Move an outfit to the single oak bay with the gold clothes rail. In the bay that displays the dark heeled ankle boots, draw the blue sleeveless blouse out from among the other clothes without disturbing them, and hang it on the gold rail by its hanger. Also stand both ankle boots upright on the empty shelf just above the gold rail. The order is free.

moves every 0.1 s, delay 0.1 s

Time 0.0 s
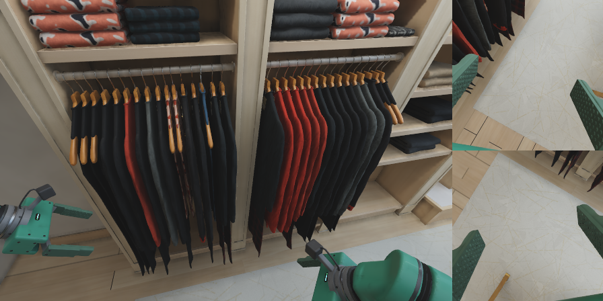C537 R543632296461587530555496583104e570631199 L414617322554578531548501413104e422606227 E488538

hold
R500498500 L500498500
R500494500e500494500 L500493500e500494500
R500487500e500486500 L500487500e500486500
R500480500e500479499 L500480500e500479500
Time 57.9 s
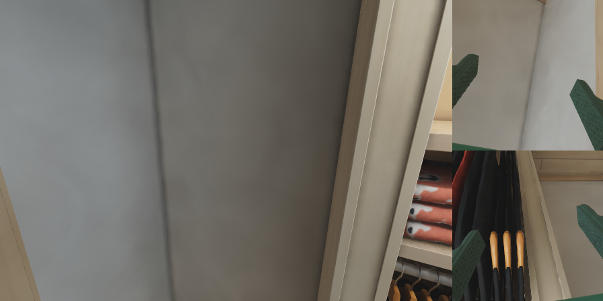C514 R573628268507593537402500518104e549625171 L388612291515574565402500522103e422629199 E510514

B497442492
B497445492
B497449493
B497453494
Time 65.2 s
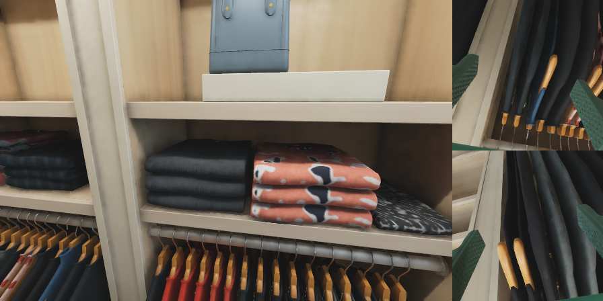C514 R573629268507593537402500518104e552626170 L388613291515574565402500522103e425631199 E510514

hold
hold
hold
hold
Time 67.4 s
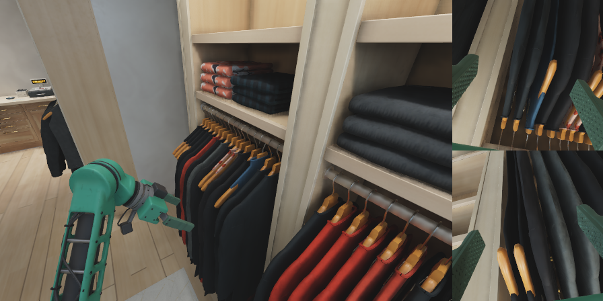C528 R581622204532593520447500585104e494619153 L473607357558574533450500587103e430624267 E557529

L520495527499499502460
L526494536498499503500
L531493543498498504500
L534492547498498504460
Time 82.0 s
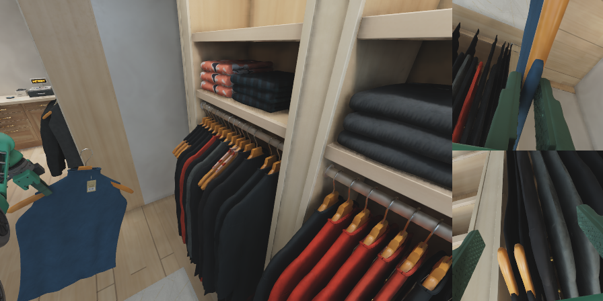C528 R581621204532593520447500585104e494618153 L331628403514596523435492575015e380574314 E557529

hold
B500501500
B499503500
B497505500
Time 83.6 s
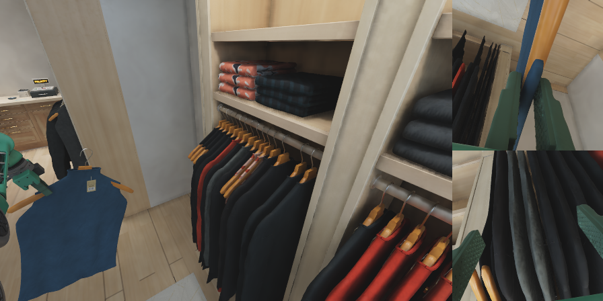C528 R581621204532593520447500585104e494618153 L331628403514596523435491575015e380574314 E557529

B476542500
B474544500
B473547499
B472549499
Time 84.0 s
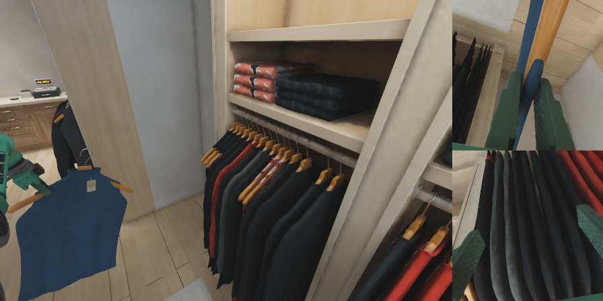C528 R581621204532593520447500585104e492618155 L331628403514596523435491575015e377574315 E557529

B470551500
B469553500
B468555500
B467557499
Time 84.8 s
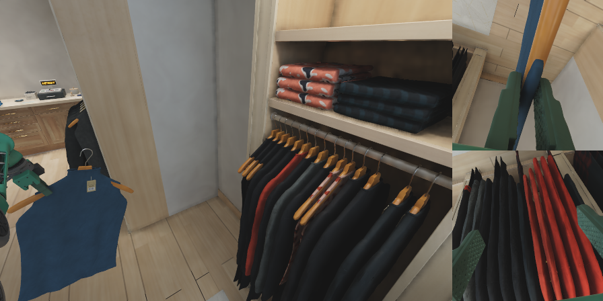C528 R581621204532593520447500585104e494618153 L331628403514596523435491575015e380574314 E557529

B463563499
B463564499
B463564500
B463565500
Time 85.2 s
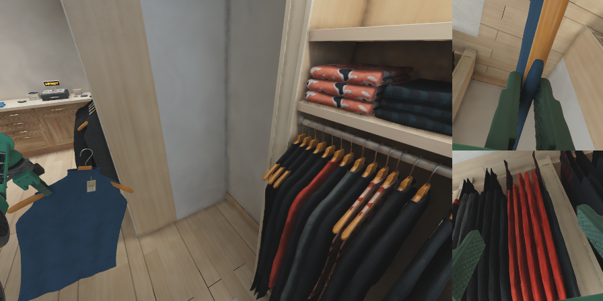C528 R581621204532593520447500585104e491618155 L331628403514596523435491575015e376574316 E557529

B462565500
B462566499
B461567499
B461567499
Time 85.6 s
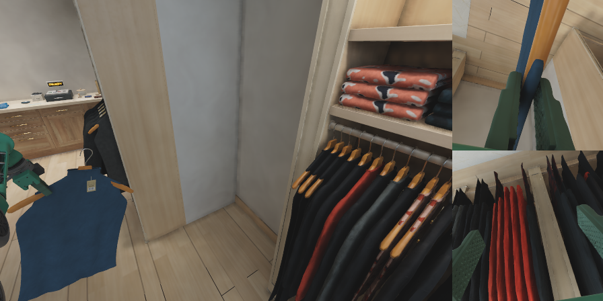C528 R581621204532593520447500585104e490618155 L331628403514596523435491575015e376574316 E557529

B462566500
B462566500
B462565500
B462565499
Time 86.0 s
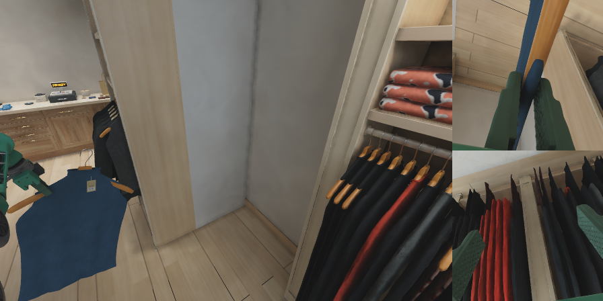C528 R581621204532593520447500585104e494618153 L331628403514596523435491575015e380574314 E557529

B463565499
B463564500
B463563500
B464562500
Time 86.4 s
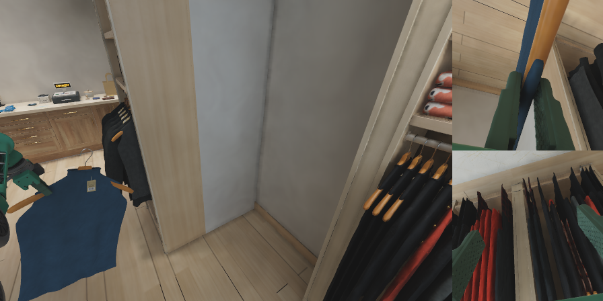C528 R581621204532593520447500585104e494618153 L331628403514596523435491575015e380574314 E557529

B465561499
B466559499
B467557500
B468556500
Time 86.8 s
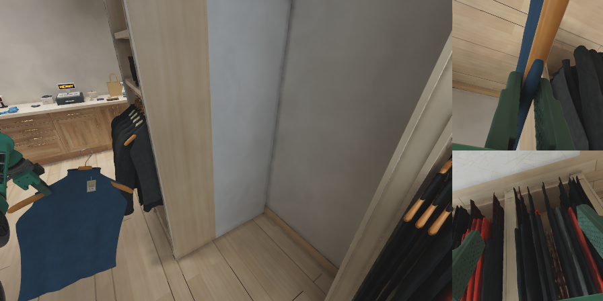C528 R581621204532593520447500585104e491618155 L331627403514596523435491575015e377574315 E557529

B468555500
B469552499
B471550499
B472548500
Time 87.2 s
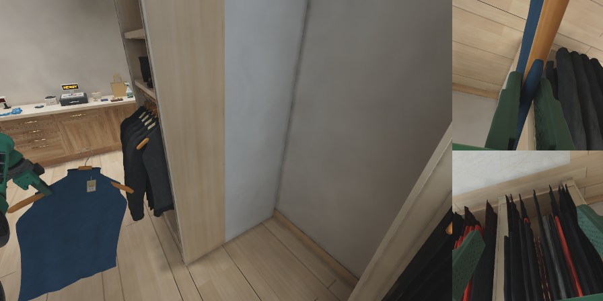C528 R581621204532593520447500585104e492618155 L331627403514596523435491575015e377574315 E557529

B473546500
B475544500
B476542500
B477539500
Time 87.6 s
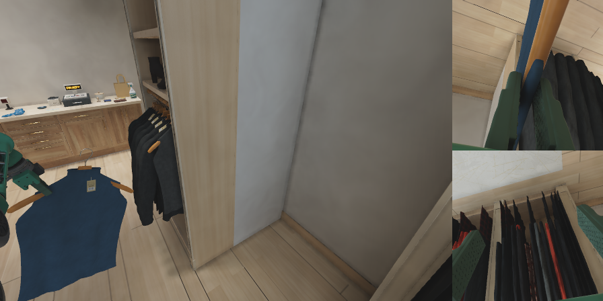C528 R581621204532593520447500585104e494618153 L331628403514596523435491575015e380574314 E557529

B479536499
B481534499
B482532500
B483529500
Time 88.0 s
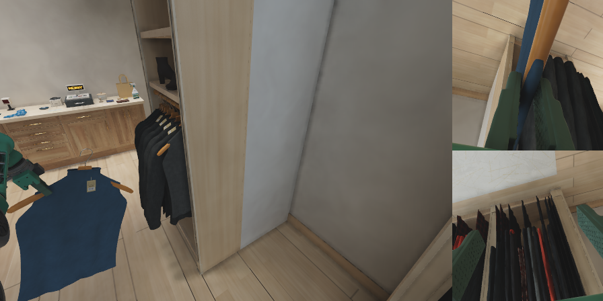C528 R581621204532593520447500585104e494618153 L331628403514596523435491575015e380574314 E557529

B485526500
B487522500
B488520500
B490517500
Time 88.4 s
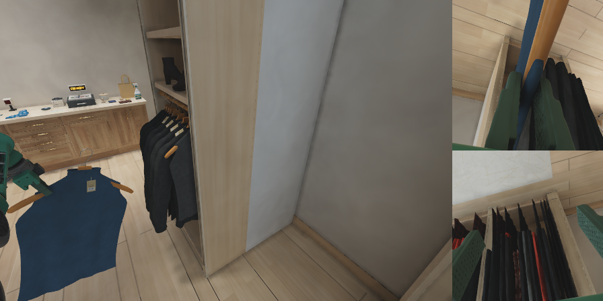C528 R581621204532593520447500585104e493618154 L331628403514596523435491575015e379574314 E557529

B492514500
B494511500
B496508500
B497505500
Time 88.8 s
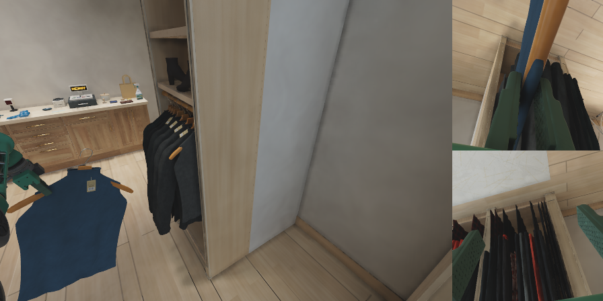C528 R581621204532593520447500585104e494618153 L331628403514596523435491575015e380574314 E557529

hold
B500504500
B500510500
B500519500
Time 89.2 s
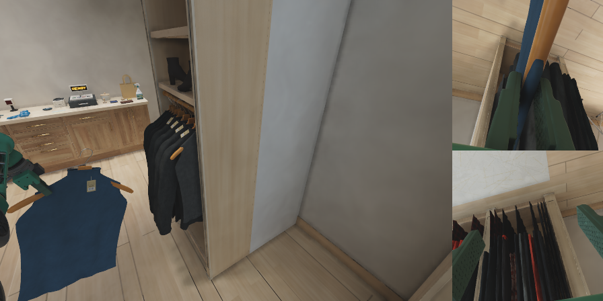C528 R581621204532593520447500585104e494618154 L331628403514596523435492575015e379574315 E557529

B500526500
B500533500
B500539500
B500545500
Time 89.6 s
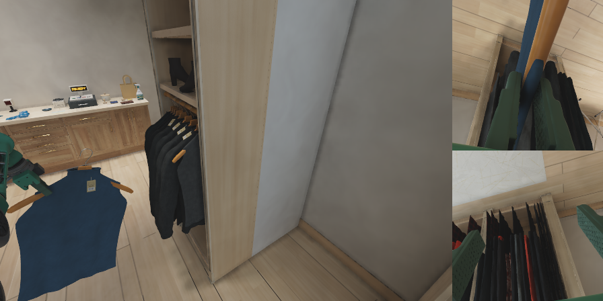C528 R581621204532593520447500585104e494618153 L331628403514596523435491575015e380574314 E557529

B500551500
B500556500
B500560500
B500564501
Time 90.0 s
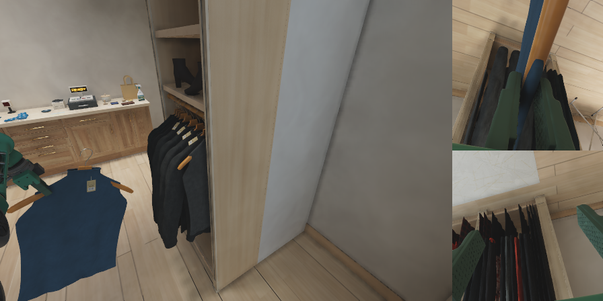C528 R581621204532593520447500585104e494618153 L331628403514596523435491575015e380574314 E557529

B500566501
B500569500
B500571500
B500572500
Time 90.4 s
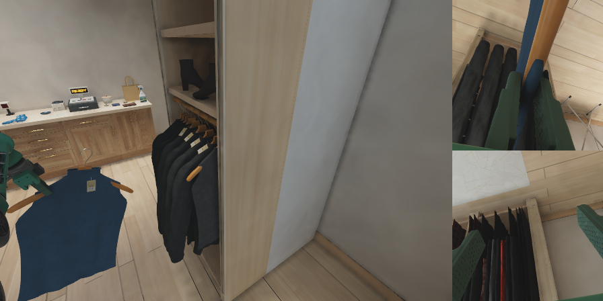C528 R581621204532593520447500585104e492618157 L331628403514596523435491575015e378574317 E557529

B500572501
B500571501
B500570500
B500568500
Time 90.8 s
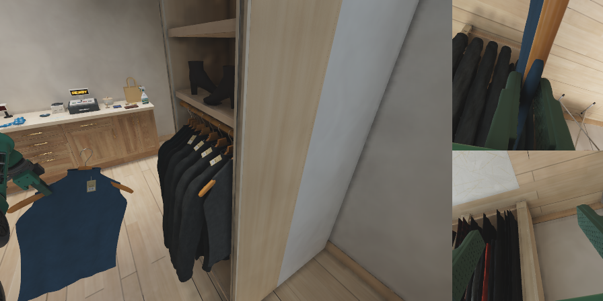C528 R581621204532593520447500585104e494618153 L331628403514596523435491575015e380574314 E557529

B500566500
B500562500
B500558500
B500553501
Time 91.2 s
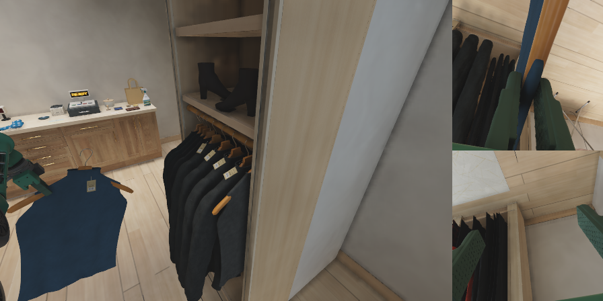C528 R581621204532593520447500585104e494618153 L331628403514596523435491575015e380574314 E557529

B500548501
B500542500
B500536500
B500528500
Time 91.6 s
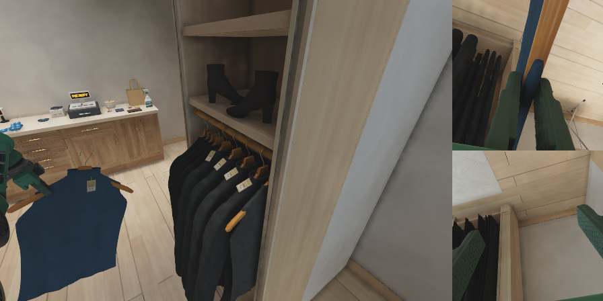C528 R581621204532593520447500585104e494618153 L331627403514596523435491575015e380574314 E557529

hold
hold
hold
hold
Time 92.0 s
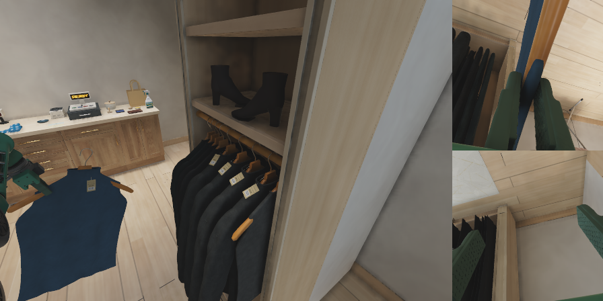C528 R581621204532593520447500585104e494618153 L331628403514596523435491575015e380574314 E557529

hold
hold
hold
hold
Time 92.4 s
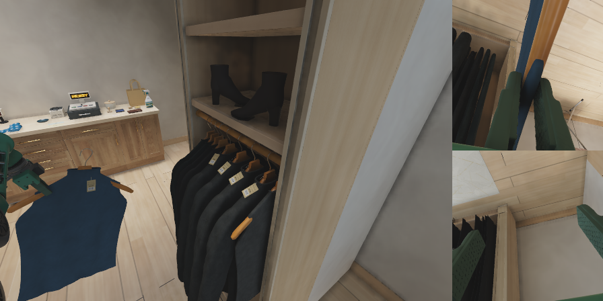C528 R581621204532593520447500585104e494618153 L331628403514596523435491575015e380574314 E557529

hold
hold
hold
hold
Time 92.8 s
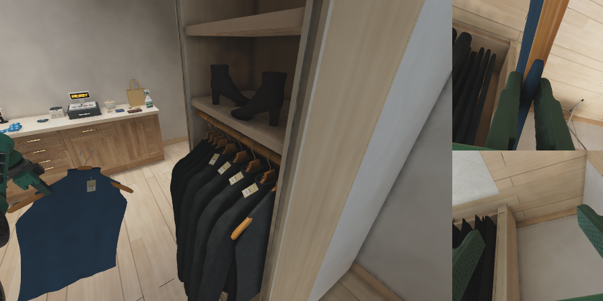C528 R581621204532593520447500585104e494618153 L331628403514596523435491575015e380574314 E557529

hold
B502500500
B509500500
B519500500
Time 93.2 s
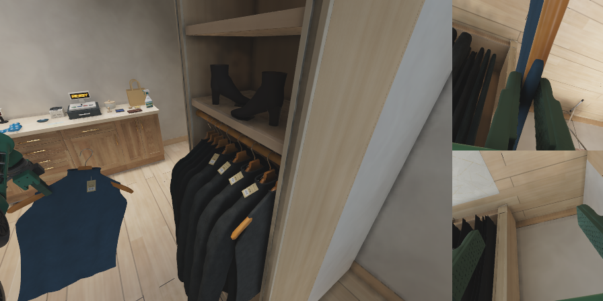C528 R581621204532593520447500585104e494618153 L331628403514596523435491575015e380574314 E557529

B528500500
B536500500
B544500500
B552500500
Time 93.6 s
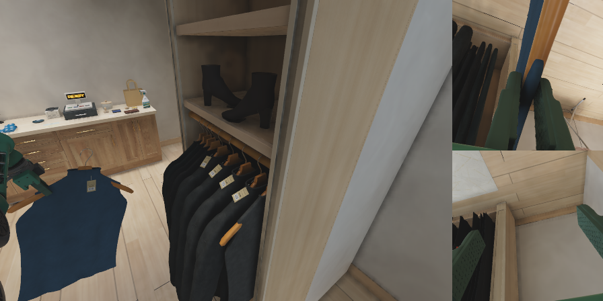C528 R581621204532593520447500585104e494618153 L331628403514596523435491575015e380574314 E557529

L501499501 B557501500
B562501500
B566500501
B568500501
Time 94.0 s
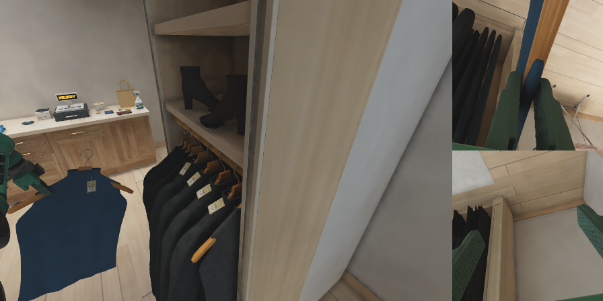C528 R581621204532593520447500585104e491618151 L331628403514596523435491575015e377574312 E557529

B569500500
B569500500
B568500500
B566500500
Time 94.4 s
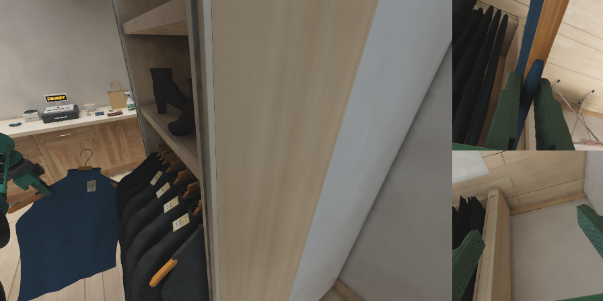C528 R581621204532593520447500585104e494618153 L331628403514596523435491575015e380574314 E557529

B562500500
B557500500
B551500500
B545500500
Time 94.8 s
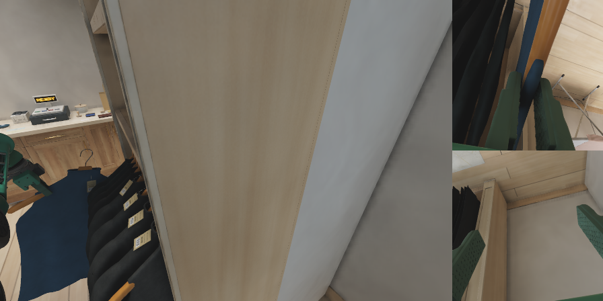C528 R581621204532593520447500585104e492618152 L331628403514596523435491575015e378574312 E557529

B537500500
B528500500
B519500500
B510500501
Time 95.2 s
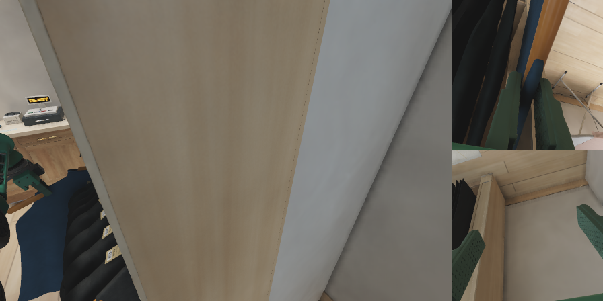C528 R581621204532593520447500585104e494618153 L331628403514596523435491575015e380574314 E557529

hold
hold
hold
hold
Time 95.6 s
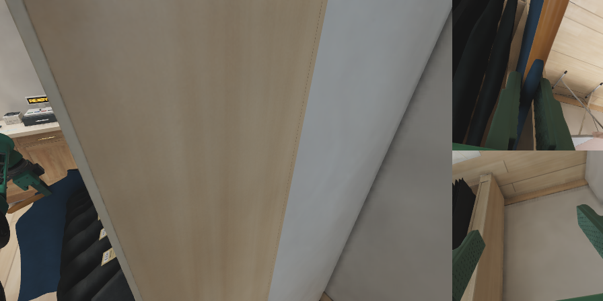C528 R581621204532593520447500585104e494618153 L331628403514596523435491575015e380574314 E557529

hold
hold
L504498503
L509498507
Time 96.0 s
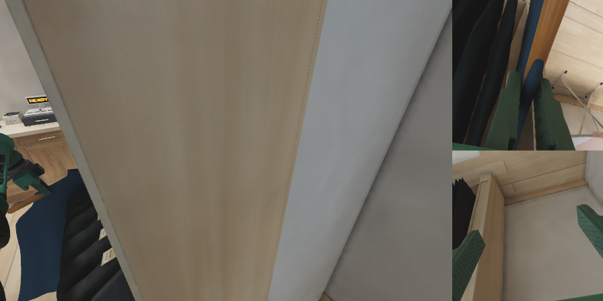C528 R581621204532593520447500585104e494618153 L331628403514596523435491575015e380574314 E557529

L517498513
L522498517
L527498520
L529499521
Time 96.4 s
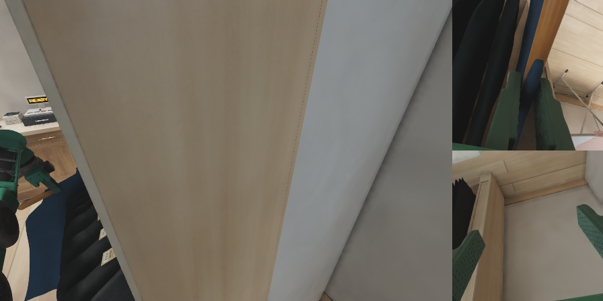C528 R581621204532593520447500585104e494618153 L340628409514596523435491575015e384575316 E557529

L529498521
L528498521
L528497520
L526497519
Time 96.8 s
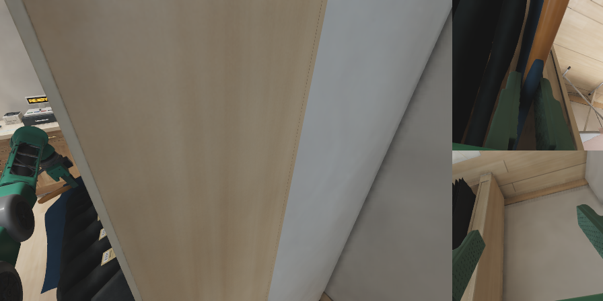C528 R581621204532593520447500585104e494618153 L350628416514596523435491575015e388574319 E557529

L523497516
L519496513
L515491511
L512488509
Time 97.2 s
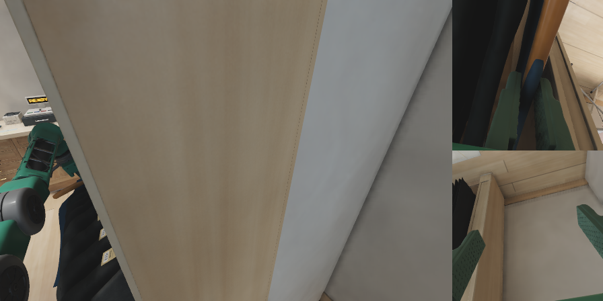C528 R581621204532593520447500585104e494618153 L360627422514596523435492575015e393571323 E557529

L509484508
L507483506
L505481504
L502479503e500490502
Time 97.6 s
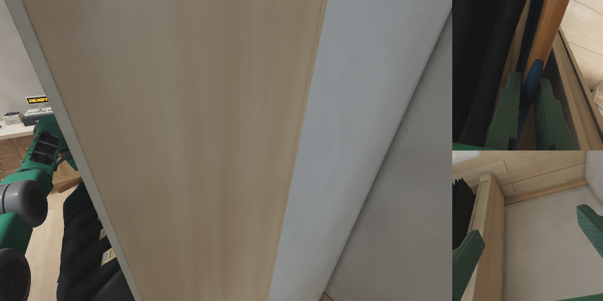C528 R581621204532593520447500585104e494618153 L363621424514596523435492575015e394567324 E557529

L499477502e499494501
L497479501e498495500
L496482499e498495500
L494484498e497495499
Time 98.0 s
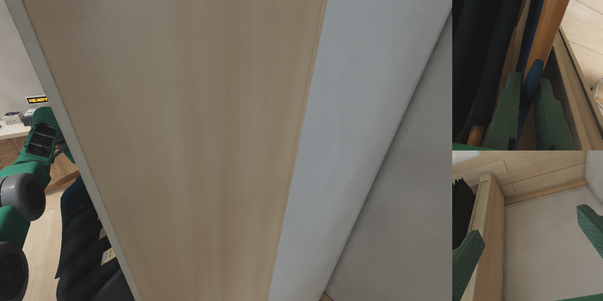C528 R581621204532593520447500585104e494618153 L363613424514596523435492576015e394563324 E557529

L492488497e496497499
L491492496e496499498
L491495495e496500498
L491496495e496501498
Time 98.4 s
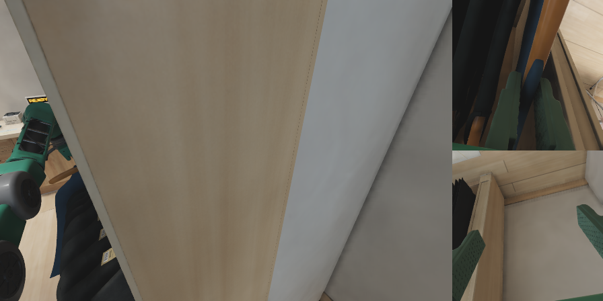C528 R581621204532593520447500585104e494618153 L360610422514596523435491576015e393562324 E557529

L491499496e496503498
L492502496e496505498
L493504496e497506498
Re500499500 L493506496e497508498
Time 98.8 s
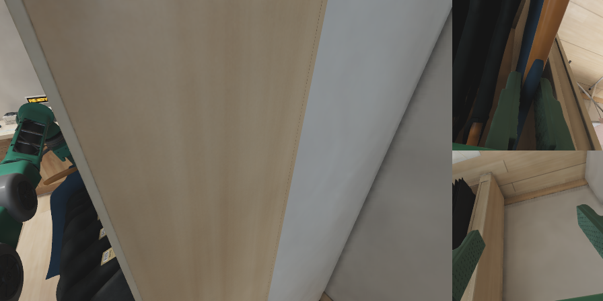C528 R581620204532593520447500585104e494618153 L357610420514596523435491575015e392563323 E557529

L494508497501500499500e496507498
Re500498500 L496510499501500498500e496508498
L501513503503501495500
L506517507505502491500
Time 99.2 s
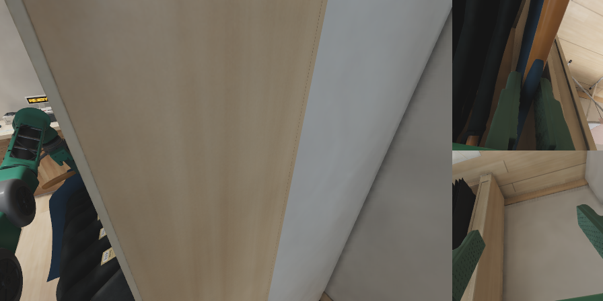C528 R581620204532593520447500585104e494617153 L355615419517595525435492576015e390567322 E557529

L511519510507502489500
L513519510507502489500
L513518509506501490500
L512515508504501490500
